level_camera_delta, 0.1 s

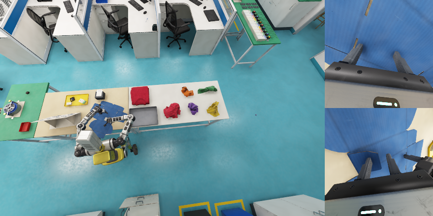R -736 1630 387, -53 83 17, -79 -56 26, 40. L -823 1667 511, 0 100 1, 100 0 -4, 83. Base. Camera 1682, 3 94 34, 100 -4 0

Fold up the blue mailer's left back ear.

R520481495496500487500 L500516499499500500501 B500500500
